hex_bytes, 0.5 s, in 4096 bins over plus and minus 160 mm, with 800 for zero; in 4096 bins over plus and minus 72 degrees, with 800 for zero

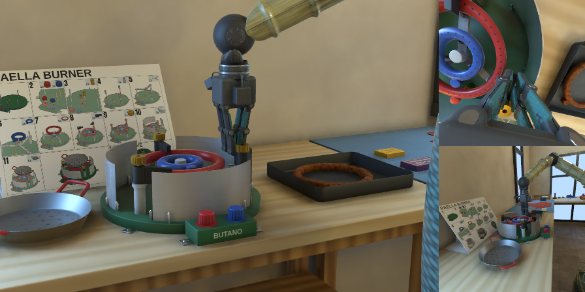R 31 302 1256, 0 100 0, 92 0 40, 9. Base. Camera 406, 0 24 97, 100 0 0

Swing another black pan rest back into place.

7EE7957BA7FA8076DFFFD800800800
